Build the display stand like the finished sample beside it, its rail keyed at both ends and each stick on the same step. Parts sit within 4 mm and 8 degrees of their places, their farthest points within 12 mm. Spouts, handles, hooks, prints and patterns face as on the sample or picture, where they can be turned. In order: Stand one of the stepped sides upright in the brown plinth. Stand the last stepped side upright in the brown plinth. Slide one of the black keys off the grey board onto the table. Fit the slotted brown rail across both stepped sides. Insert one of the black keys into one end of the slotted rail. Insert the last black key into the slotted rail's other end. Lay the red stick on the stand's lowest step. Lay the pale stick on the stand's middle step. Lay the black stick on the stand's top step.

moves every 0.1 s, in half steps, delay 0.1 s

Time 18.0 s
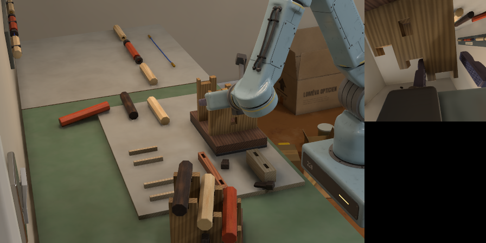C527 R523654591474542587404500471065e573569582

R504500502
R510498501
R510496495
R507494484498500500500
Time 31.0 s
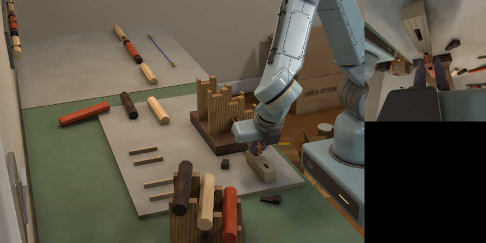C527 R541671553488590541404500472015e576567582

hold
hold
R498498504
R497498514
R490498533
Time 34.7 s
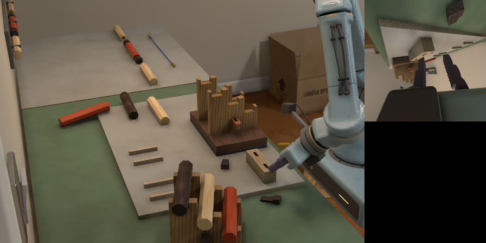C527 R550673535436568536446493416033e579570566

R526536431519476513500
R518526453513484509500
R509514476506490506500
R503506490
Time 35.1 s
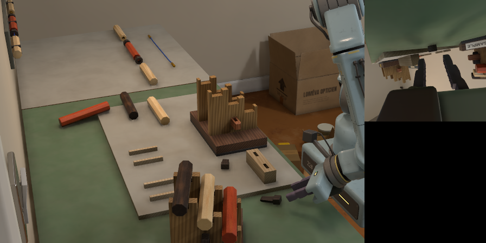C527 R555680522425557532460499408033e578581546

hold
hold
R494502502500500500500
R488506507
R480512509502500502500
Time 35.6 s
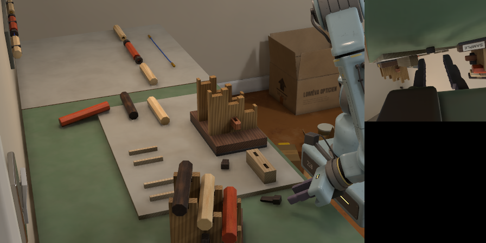C527 R555681521424557532461500408033e579582544

R473518511502498502500
R468522510
R472518507
R480512505
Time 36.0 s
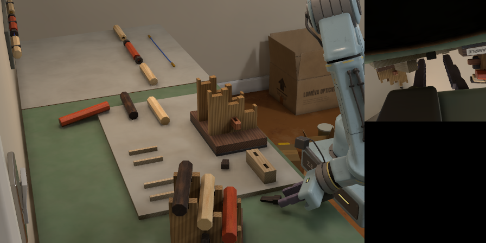C527 R550684523423556532462501407033e575584544

R490506503500500500467
R496502500
hold
hold
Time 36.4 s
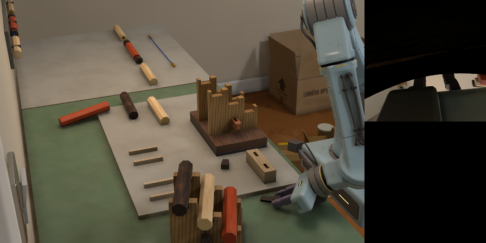C527 R547686524423556532462501408020e574585543

hold
hold
hold
R500494500498502500500
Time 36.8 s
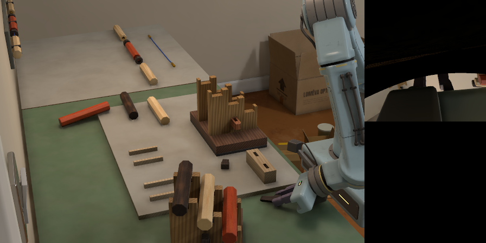C527 R547686524423556532462501408018e574585543

R500484502494504500500e499490518
R500474504480510503500e500478534
R498464508466518504500e503466548
R497462512450528505500
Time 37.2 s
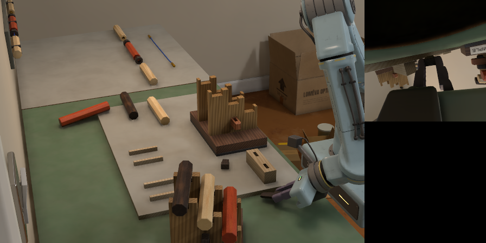C527 R547683524424557531458494409018e574583547

R497464516440536505500
R497466518434542504500
R497468516432546502500
R495472516434548502500
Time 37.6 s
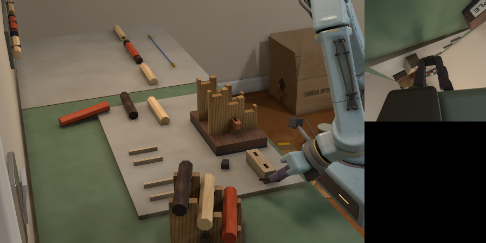C527 R546675527429566523439457433018e575574561

R497474518436550499500
R497476516436550497500
R497480516438552495500
R497484516439554491500
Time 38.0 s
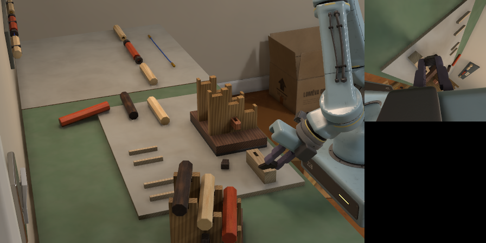C527 R545669531436575513423437487018e581567575

R497488516441556491500e529482547
R497490516443558489500
R497494516445556487500
R499496518445560485500
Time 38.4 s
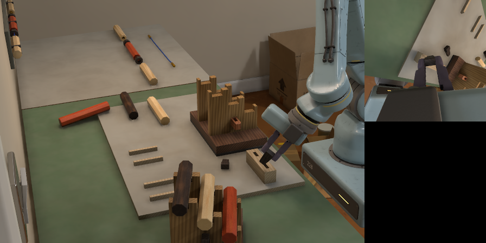C527 R545666535444583503427449546018e587563585

R497498518449560483500
R497500514455556480500
R499500514461548482500
R499500510473536487500
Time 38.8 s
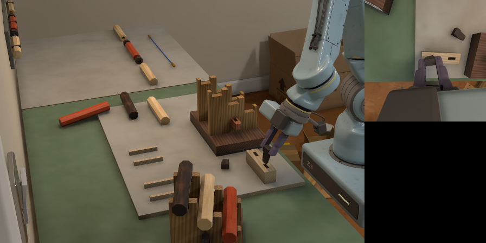C527 R544666538454588492453484587018e594560591

R498500506484522493500
R498502502492512496500
hold
hold
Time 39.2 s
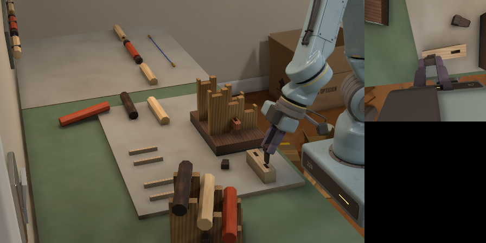C527 R544666540458590487471500596018e597560592

hold
R500502500500500498500
R498506502502500498500
R498514504502500498500
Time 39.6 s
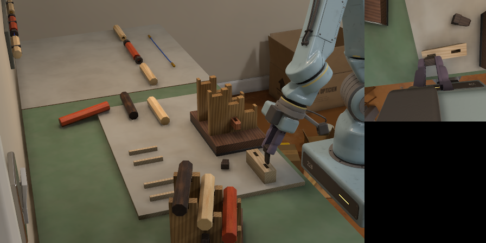C527 R544666540459590488471500596018e596560592

R500518502
R500522502
R500526500
R500528500
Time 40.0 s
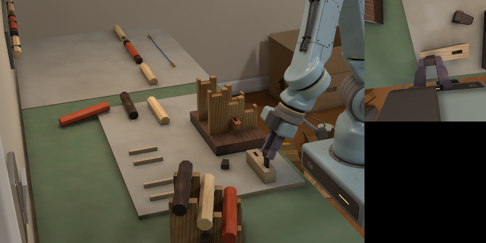C527 R544670540459590488471500596018e592561591

R500526500
R500520500
R500512500500500500514
hold
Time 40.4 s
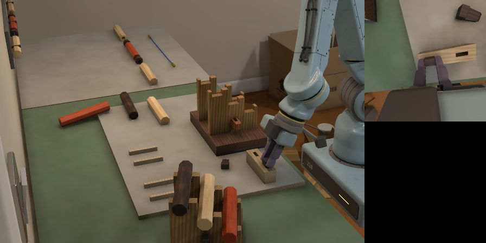C527 R544675540459590488471500596018e586563589

R500502500
hold
R500498500
R504492496
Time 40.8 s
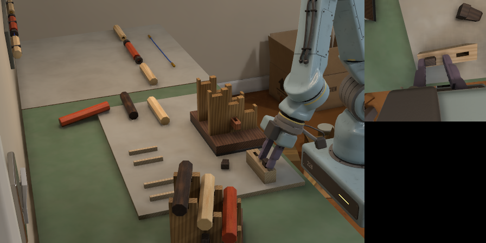C527 R544676540459590488471500596032e585563589

R510486493502498498500
R512478499504486496500
R510474505504472496500e526490531
R504480508504462496500
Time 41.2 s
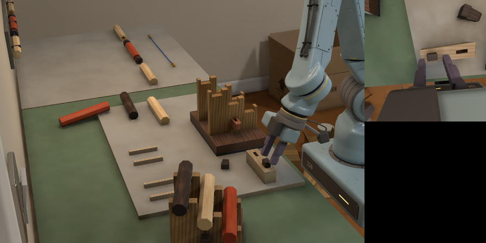C527 R546672540462591487464498593032e589562590

R500488508504458494500
R500492506504456494500
R500492508504454494500
R498496508504450496500
